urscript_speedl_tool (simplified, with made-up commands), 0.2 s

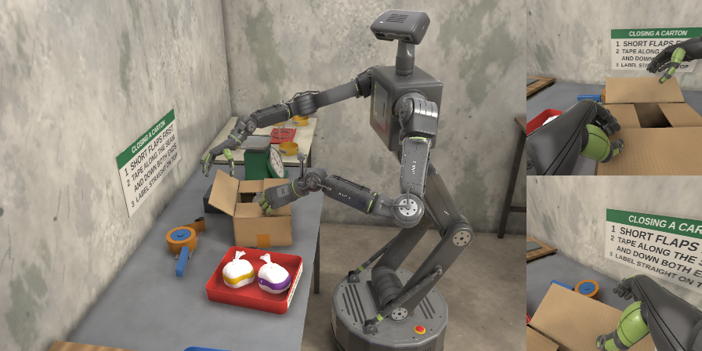R -210 744 1517, -5 85 -53, -100 -8 -3, 80, tips 15 -1 124, 21 94 125, 4 94 125, -12 95 122, -28 96 107. L -17 794 1361, -24 79 56, 96 11 25, 14, tips 15 -33 124, 21 -61 126, 4 -61 125, -13 -61 122, -28 -64 109. Base. Camera 959, -2 45 89, 100 5 0

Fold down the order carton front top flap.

right: speedl(in_tool([-0.041, -0.003, 0.098, -0.06, 0.04, 0.22]), a=5)
right: rq_move(44)
right: set_thumb([0.000, 0.000, 0.000])
right: set_index([0.000, 0.000, 0.000])
right: set_middle([0.000, 0.000, 0.000])
right: set_ring([0.000, 0.000, 0.000])
right: set_little([0.000, 0.000, 0.000])
left: speedl(in_tool([0.000, 0.000, 0.000, 0.00, 0.00, 0.00]), a=5)
left: rq_move(217)
left: set_thumb([0.000, 0.000, 0.000])
left: set_index([0.000, 0.000, 0.000])
left: set_middle([0.000, 0.000, 0.000])
left: set_ring([0.000, 0.000, 0.000])
left: set_little([0.000, 0.000, 0.000])
set_base([0.000, 0.000, 0.00])
